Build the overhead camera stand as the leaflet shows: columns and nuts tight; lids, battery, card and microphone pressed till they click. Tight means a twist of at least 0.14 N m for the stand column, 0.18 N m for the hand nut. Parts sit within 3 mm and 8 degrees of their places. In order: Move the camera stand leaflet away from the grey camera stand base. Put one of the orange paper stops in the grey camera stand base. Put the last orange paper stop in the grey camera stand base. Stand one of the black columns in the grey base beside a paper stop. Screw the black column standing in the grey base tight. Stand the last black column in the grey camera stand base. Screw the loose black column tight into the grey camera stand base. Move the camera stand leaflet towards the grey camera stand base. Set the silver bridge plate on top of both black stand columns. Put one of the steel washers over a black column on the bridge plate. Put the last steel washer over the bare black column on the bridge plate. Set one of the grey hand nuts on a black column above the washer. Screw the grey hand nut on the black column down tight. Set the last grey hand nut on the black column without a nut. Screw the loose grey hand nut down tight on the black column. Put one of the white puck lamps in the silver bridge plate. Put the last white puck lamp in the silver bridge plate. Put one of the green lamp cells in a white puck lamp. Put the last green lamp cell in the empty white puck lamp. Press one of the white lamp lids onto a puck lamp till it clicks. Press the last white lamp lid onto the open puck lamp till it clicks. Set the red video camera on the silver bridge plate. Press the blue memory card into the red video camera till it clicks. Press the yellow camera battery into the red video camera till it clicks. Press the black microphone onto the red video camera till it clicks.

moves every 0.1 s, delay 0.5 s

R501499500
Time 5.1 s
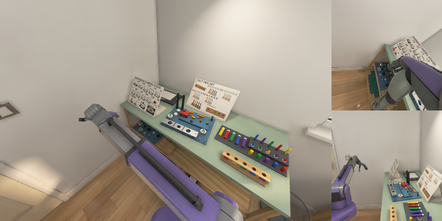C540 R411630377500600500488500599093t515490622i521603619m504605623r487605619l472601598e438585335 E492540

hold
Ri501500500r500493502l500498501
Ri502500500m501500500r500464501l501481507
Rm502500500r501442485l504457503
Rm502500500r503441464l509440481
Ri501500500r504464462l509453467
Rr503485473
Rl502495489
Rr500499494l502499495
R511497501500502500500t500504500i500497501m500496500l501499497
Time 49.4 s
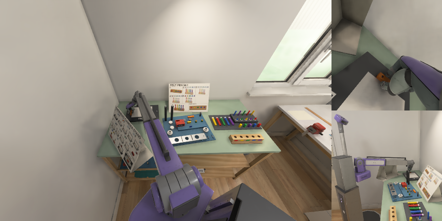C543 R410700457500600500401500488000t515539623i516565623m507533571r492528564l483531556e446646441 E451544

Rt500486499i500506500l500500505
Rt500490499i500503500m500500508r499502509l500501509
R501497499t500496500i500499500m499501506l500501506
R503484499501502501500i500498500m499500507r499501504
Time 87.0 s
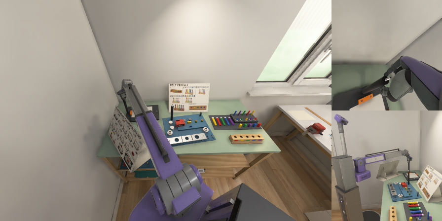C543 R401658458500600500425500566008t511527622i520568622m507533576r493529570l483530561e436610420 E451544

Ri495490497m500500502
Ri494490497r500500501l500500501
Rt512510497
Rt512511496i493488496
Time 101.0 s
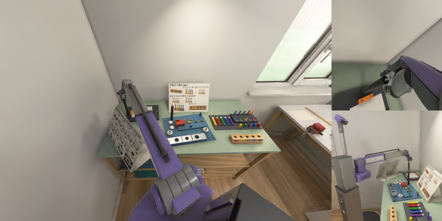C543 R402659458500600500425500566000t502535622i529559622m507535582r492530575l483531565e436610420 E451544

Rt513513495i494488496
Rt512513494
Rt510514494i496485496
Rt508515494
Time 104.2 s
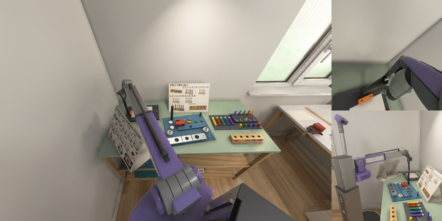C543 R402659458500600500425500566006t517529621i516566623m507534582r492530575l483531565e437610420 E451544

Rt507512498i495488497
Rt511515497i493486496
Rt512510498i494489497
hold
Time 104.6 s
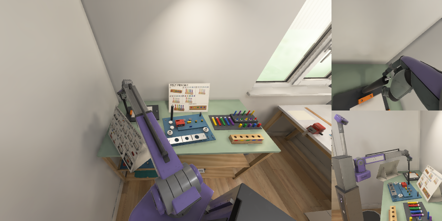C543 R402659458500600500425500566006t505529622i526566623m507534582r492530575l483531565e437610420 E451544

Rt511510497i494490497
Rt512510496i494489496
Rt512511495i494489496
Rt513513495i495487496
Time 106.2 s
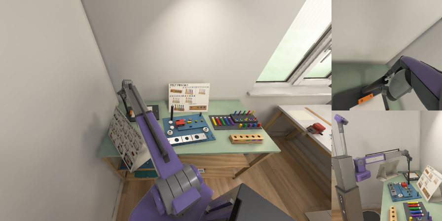C543 R402659458500600500425500566007t517529621i515567623m507534582r492530575l483531565e437610420 E451544

Rt510514497i493486496
Rt513511499
Rt511509498
Rt512510498i495490497
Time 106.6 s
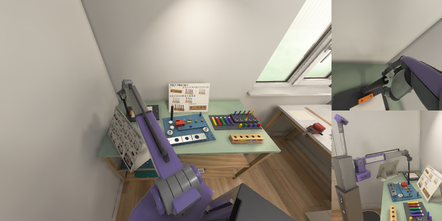C543 R402659458500600500425500566004t502531622i528564622m507534582r492530575l483531565e436610420 E451544

Rt511510496i494489496
R501499499t512511496i494488496
Rt512511495i494487496
Ri494486496
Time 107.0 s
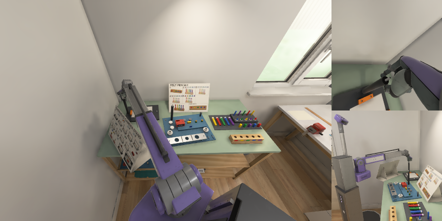C543 R402659458500600500425500566000t503536622i527559622m507535582r492530575l483531565e436610420 E451544

Rt511514494
hold
Rt504500499i497501500
Rt503498499i498503500
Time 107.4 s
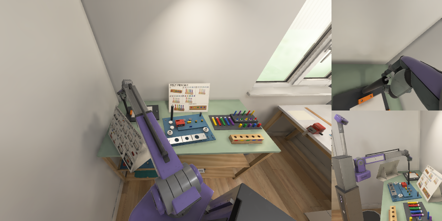C543 R402659458500600500425500566000t507534622i524562623m507534582r492530575l483531565e437610420 E451544

Rt502496499i498505500
Rt499497500i500503500
Rt492498500i506501500
Rt487503500i512497500
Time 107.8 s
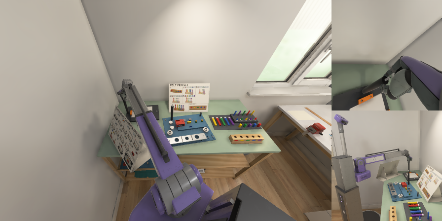C543 R402659458500600500425500566003t514531622i517563623m507534582r492530575l483531565e437610420 E451544

Rt486507500i514494500
Rt491508500i509493499
Rt500510499i501491498
Rt508513498i494487497
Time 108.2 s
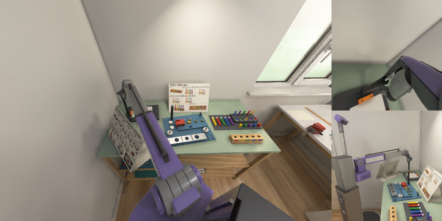C543 R402659458500600500425500566008t516528621i515568623m507534582r492530575l483531565e436610420 E451544

Rt511515497i493486496
Rt511509498i494489497
Rt511509498
Rt512510497i494490497
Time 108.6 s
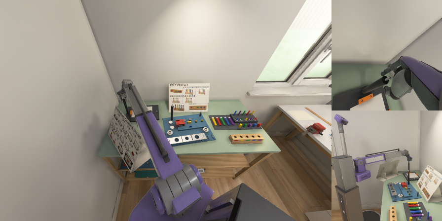C543 R402659458500600500425500566001t501533622i530563623m507534582r492530575l483531565e436610420 E451544

Rt512511496i494489496
Rt513511495i494489496
Rt513512495i495487496
Rt512514494i495486496
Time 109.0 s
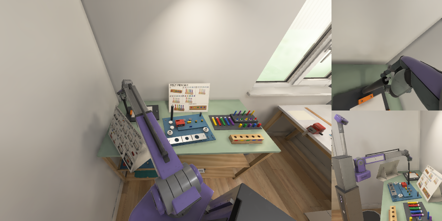C543 R402659458500600500425500566000t504536622i528559622m507535582r492530575l483531565e436610420 E451544

hold
Rt508515494
Rt502498499i499501500
Rt501495499i499504500
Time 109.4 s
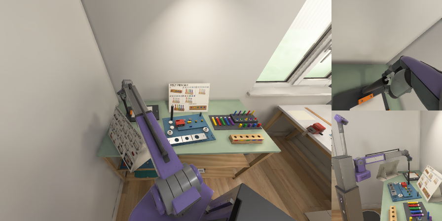C543 R402659458500600500425500566000t508534622i523562623m507534582r492530575l483531565e436610420 E451544

Rt500496500i499504500
R501499499t495497500i503503500
Rt489501500i510499500
Rt485505500i514495500
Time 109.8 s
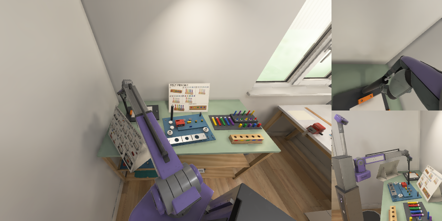C543 R402659458500600500425500566002t516532622i516564623m507534582r492530575l483531565e437610420 E451544

Rt487507500i511493500
Rt496509500i504492499
Rt505512499i496488498
Rt511515497i493486496
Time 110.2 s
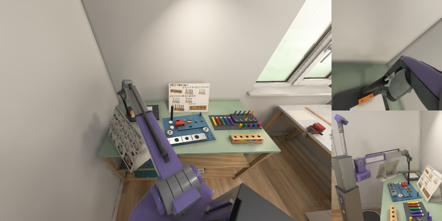C543 R402659458500600500425500566009t516527622i516568623m507534582r492530575l483531565e436610420 E451544

Rt512510498
Ri494490497
Rt511510497
Rt512510496i494489496
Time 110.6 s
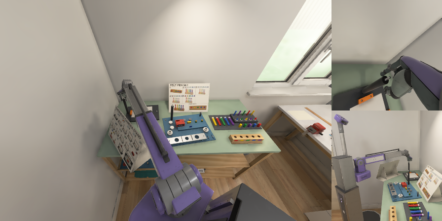C543 R402659458500600500425500566000t500533622i530561622m507534582r492530575l483531565e436610420 E451544

Rt512511495i494488496
Rt512512495i494487496
Rt511513494
Rt510515494i496485496
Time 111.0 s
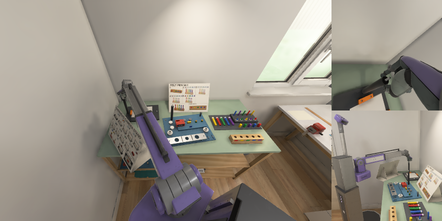C543 R402659458500600500425500566000t505536622i527559622m507535582r492530575l483531565e437610420 E451544

hold
Rt503499500i498500500
Rt501497499i499503500
Rt501496499i499505500
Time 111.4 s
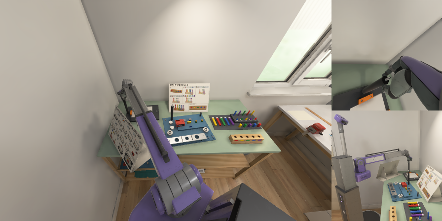C543 R402659458500600500425500566001t510533622i521563623m507534582r492530575l483531565e437610420 E451544

Rt498497500i502503500
Rt492499500i508501500
Rt486503500i513496499
Rt486507500i513493500
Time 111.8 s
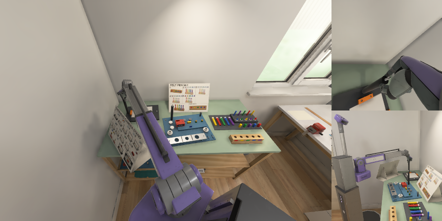C543 R402659458500600500425500566003t516531622i515564622m507534582r492530575l483531565e437610420 E451544

Rt492508500i507492500
Rt502511499i499490498
Rt509513498i493487497
Rt511515497i493486496
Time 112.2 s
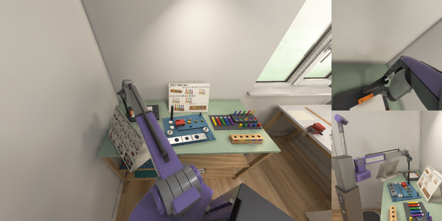C543 R402659458500600500425500566009t513527622i518568623m507534582r492530575l483531565e436610420 E451544

Rt511509498i494490497
hold
Rt512510497i494490497
Rt512511495i494490496
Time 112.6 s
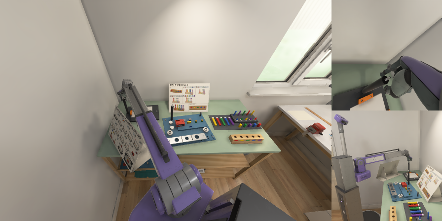C543 R402659458500600500425500566000t501535622i530559622m507534582r492530575l483531565e436610420 E451544

Rt513512495i494489496
Rt512513494
Rt510514494i496486496
Rt509515494i498485496
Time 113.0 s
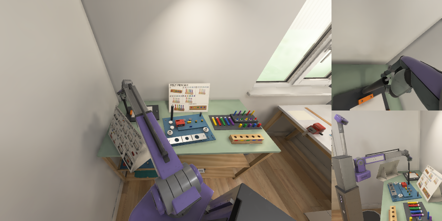C543 R402659458500600500425500566000t504535622i526559622m507535582r492530575l483531565e436610420 E451544

hold
Rt502498500i499502500
Rt501495500i499504500
Rt499495500i499504500
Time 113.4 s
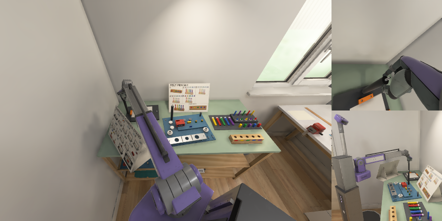C543 R402659458500600500425500566002t511532622i520563623m507534582r492530575l483531565e437610420 E451544

Rt494498500i505502500
Rt487502500i511498500
Rt485506500i514494500
Rt490508499i510493499
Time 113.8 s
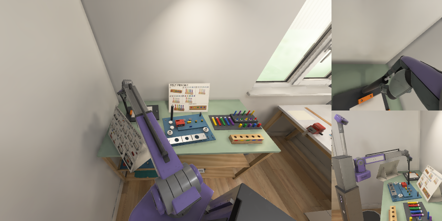C543 R402659458500600500425500566003t517531622i516565623m507534582r492530575l483531565e437610420 E451544

Rt498509499i502491499
Rt507512498i495488497
Rt510514497i492486496
Rt512510498i494489497
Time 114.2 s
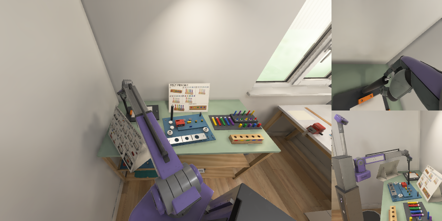C543 R402659458500600500425500566008t510528622i521568623m507534582r492530575l483531565e437610420 E451544

hold
Rt512510497i495489497
Rt512511496i494489496
Rt512511495i493489496
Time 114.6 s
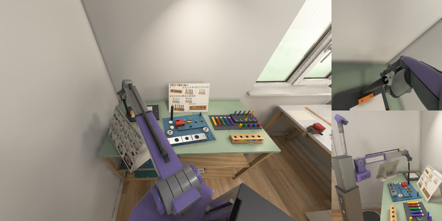C543 R402659458500600500425500566000t503536622i529559622m507535582r492530575l483531565e436610420 E451544

Rt512512495
Rt511513494i495486495
R501499499t509515494i497485496
Rt508515494
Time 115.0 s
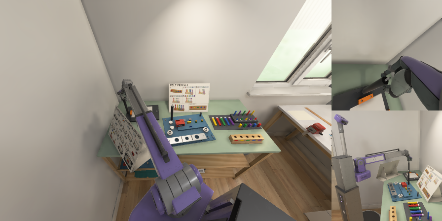C543 R402659458500600500425500566000t505535622i527559622m507535582r492530575l483531565e436610420 E451544

Rt502499499i499501500
Rt501496500i499504500
Rt500495500i499504500
Rt496497500i502503500
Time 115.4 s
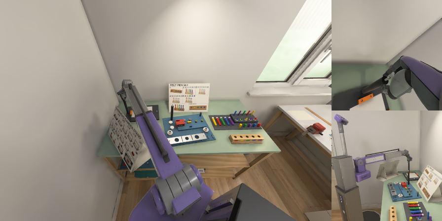C543 R402659458500600500425500566002t513532622i519564623m507534582r492530575l483531565e437610420 E451544

Rt490500500i509500500
Rt485505500i513496500
Rt487507500i513493500
Rt494508499i505492499
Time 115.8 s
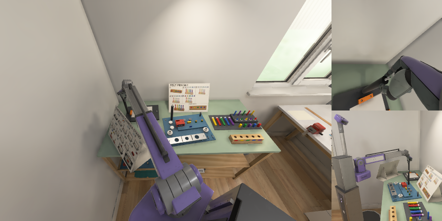C543 R402659458500600500425500566006t517530622i516566623m507534582r492530575l483531565e437610420 E451544

Rt504511499i498489498
Rt510514497i493486496
Rt512510499
Rt511509498i494490497
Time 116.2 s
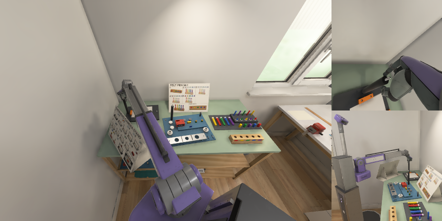C543 R402659458500600500425500566007t507529622i524567623m507534582r492530575l483531565e436610420 E451544

Rt511510497
Rt512510496i494489496
Rt512511496i494488496
Rt512512495i494487496
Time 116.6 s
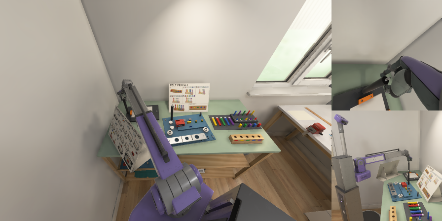C543 R402659458500600500425500566000t503536622i528559622m507535582r492530575l483531565e436610420 E451544

Rt512513495i495486496
Rt511514494i496485496
hold
Rt503500499i498500500
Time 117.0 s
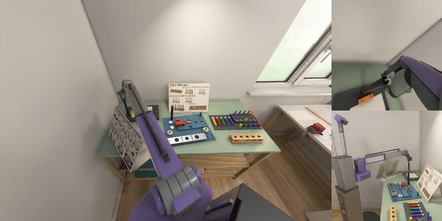C543 R402659458500600500425500566000t506535622i526561623m507534582r492530575l483531565e436610420 E451544

R501499499t501498499i498503500
Rt501496499i499505500
Rt499497500i501504500
Rt493498500i507501500
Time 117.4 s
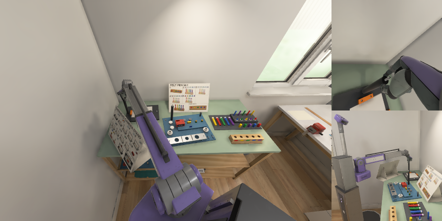C543 R402659458500600500425500566002t514532622i518564623m507534582r492530575l483531565e437610420 E451544

Rt487503500i512497499
Rt485507500i513494499
Rt490508500i508493499
Rt500510499i501491499
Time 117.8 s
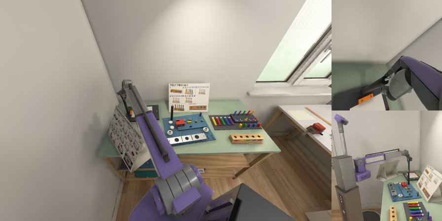C543 R402659458500600500425500566007t517529621i515567623m507534582r492530575l483531565e437610420 E451544

Rt508513498i494487497
Rt511515497i492486496
Rt511509498i494489497
Rt511509498i495490497
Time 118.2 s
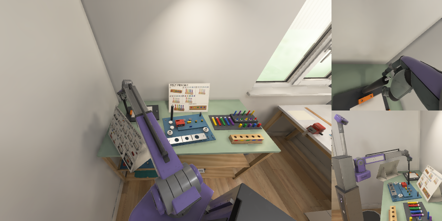C543 R402659458500600500425500566005t504530622i527565622m507534582r492530575l483531565e436610420 E451544

Rt512510497
Rt512511496i494489496
Rt512511495i494488496
Rt512512495i494487496
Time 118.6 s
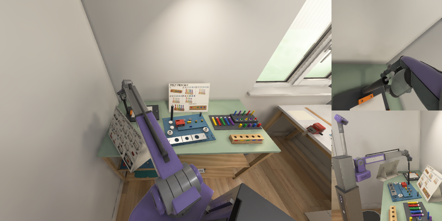C543 R401659458500600500425500566000t503536622i527558622m507535582r492530575l483531565e436610420 E451544

Rt512514494i496486496
hold
hold
Rt502498499i498501500
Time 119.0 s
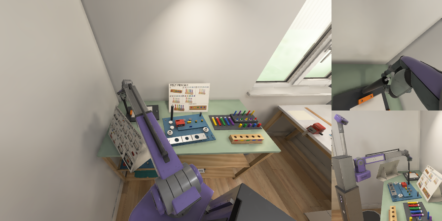C543 R402659458500600500425500566000t506535622i525561623m507534582r492530575l483531565e436610420 E451544

Rt502495500i498504500
Rt501495500
Rt496497500i504503500
Rt489501500i510499500
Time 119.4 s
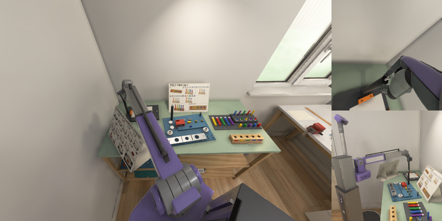C543 R402659458500600500425500566002t515532622i517564623m507534582r492530575l483531565e437610420 E451544

Rt485506500i514495500
Rt487507500i511493500
Rt496509499i504492499
Rt505512498i496489497
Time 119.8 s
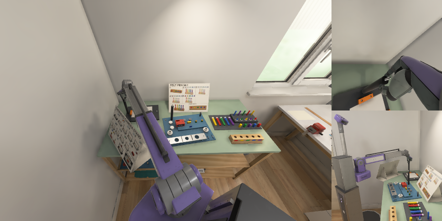C543 R402659458500600500425500566008t517528622i515567623m507534582r492530575l483531565e436610420 E451544

Rt511515497i493486496
Rt512510499i494489497
Rt511509498i494490497
Rt512510497
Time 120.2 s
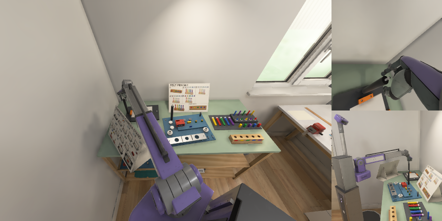C543 R402659458500600500425500566003t502531622i530564623m507534582r492530575l483531565e436610420 E451544

Ri494489496
Rt512511495i494488496
Rt512512495i494487496
Rt511513494i495486496
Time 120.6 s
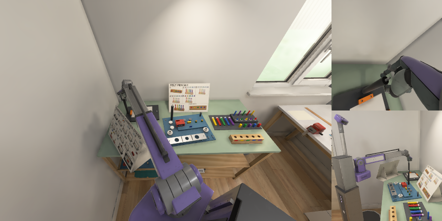C543 R402659458500600500425500566000t504536622i528558622m507535582r492530575l483531565e436610420 E451544

Rt510515494i496485496
hold
R501499499t503500499i498501500
Rt501497499i499504500
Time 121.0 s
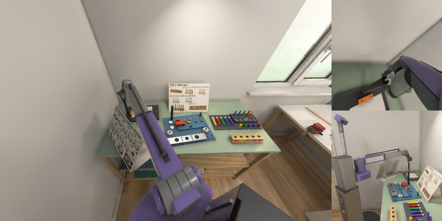C543 R402659458500600500425500566000t508534622i524562623m507534582r492530575l483531565e436610420 E451544

Rt501496499i499505500
Rt498497500i502503500
Rt491499500i507501500
Rt486504500i513497500
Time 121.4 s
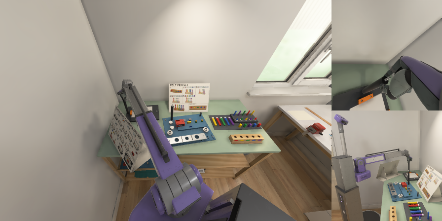C543 R402659458500600500425500566003t516531622i516563622m507534582r492530575l483531565e437610420 E451544

Rt486507500i513493500
Rt492508500i507492500
Rt502510499i499490498
Rt509514498i494487497
